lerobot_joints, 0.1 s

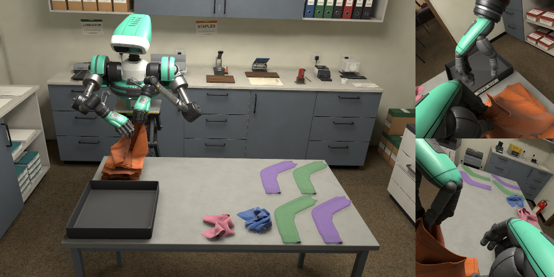R joints 67 9 -36 64 79 -91 -28, 537 19 255, -28 15 -95, 30 95 6, 46, tips 15 16 124, 21 77 125, 4 78 126, -12 78 122, -28 80 109. L joints 47 29 -33 127 44 -103 54, 429 55 274, -8 -24 -97, -99 14 5, 0, tips 14 -40 125, 21 -52 126, 2 -49 126, -13 -47 121, -28 -49 109. Torso joints 317. Base. Camera 2142 345 1012, -90 5 -44, 4 100 3
{"right_j1.pos": 66.8, "right_j2.pos": 9.1, "right_j3.pos": -36.0, "right_j4.pos": 63.8, "right_j5.pos": 78.7, "right_j6.pos": -91.3, "right_j7.pos": -27.9, "right_grip.pos": 48, "right_thumb_x.pos": 14.7, "right_thumb_y.pos": 16.3, "right_thumb_z.pos": 124.2, "right_index_x.pos": 21.0, "right_index_y.pos": 77.4, "right_index_z.pos": 125.5, "right_middle_x.pos": 3.7, "right_middle_y.pos": 77.9, "right_middle_z.pos": 125.5, "right_ring_x.pos": -12.3, "right_ring_y.pos": 78.5, "right_ring_z.pos": 121.7, "right_little_x.pos": -28.0, "right_little_y.pos": 80.4, "right_little_z.pos": 109.3, "left_j1.pos": 47.0, "left_j2.pos": 29.0, "left_j3.pos": -33.2, "left_j4.pos": 126.8, "left_j5.pos": 44.0, "left_j6.pos": -102.9, "left_j7.pos": 53.7, "left_grip.pos": 0, "left_thumb_x.pos": 14.4, "left_thumb_y.pos": -40.1, "left_thumb_z.pos": 125.1, "left_index_x.pos": 21.3, "left_index_y.pos": -52.5, "left_index_z.pos": 126.3, "left_middle_x.pos": 2.2, "left_middle_y.pos": -48.8, "left_middle_z.pos": 125.5, "left_ring_x.pos": -13.0, "left_ring_y.pos": -46.9, "left_ring_z.pos": 121.2, "left_little_x.pos": -27.5, "left_little_y.pos": -49.0, "left_little_z.pos": 109.3, "t1.pos": 317.5, "forward.pos": 0.0, "left.pos": 0.0, "turn_left.pos": 0.0}

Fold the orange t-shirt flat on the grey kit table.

{"right_j1.pos": 68.2, "right_j2.pos": 6.3, "right_j3.pos": -36.6, "right_j4.pos": 57.2, "right_j5.pos": 80.1, "right_j6.pos": -92.3, "right_j7.pos": -36.1, "right_grip.pos": 48, "right_thumb_x.pos": 14.8, "right_thumb_y.pos": 16.3, "right_thumb_z.pos": 124.2, "right_index_x.pos": 20.9, "right_index_y.pos": 77.6, "right_index_z.pos": 125.5, "right_middle_x.pos": 3.7, "right_middle_y.pos": 78.0, "right_middle_z.pos": 125.5, "right_ring_x.pos": -12.3, "right_ring_y.pos": 78.6, "right_ring_z.pos": 121.7, "right_little_x.pos": -28.0, "right_little_y.pos": 80.6, "right_little_z.pos": 109.3, "left_j1.pos": 47.0, "left_j2.pos": 28.9, "left_j3.pos": -33.2, "left_j4.pos": 126.8, "left_j5.pos": 44.0, "left_j6.pos": -102.9, "left_j7.pos": 53.7, "left_grip.pos": 0, "left_thumb_x.pos": 18.8, "left_thumb_y.pos": -75.0, "left_thumb_z.pos": 108.1, "left_index_x.pos": 19.0, "left_index_y.pos": -30.8, "left_index_z.pos": 117.3, "left_middle_x.pos": 4.6, "left_middle_y.pos": -39.7, "left_middle_z.pos": 120.6, "left_ring_x.pos": -13.0, "left_ring_y.pos": -47.6, "left_ring_z.pos": 121.7, "left_little_x.pos": -27.9, "left_little_y.pos": -49.2, "left_little_z.pos": 109.2, "t1.pos": 317.5, "forward.pos": 0.0, "left.pos": 0.0, "turn_left.pos": 0.0}
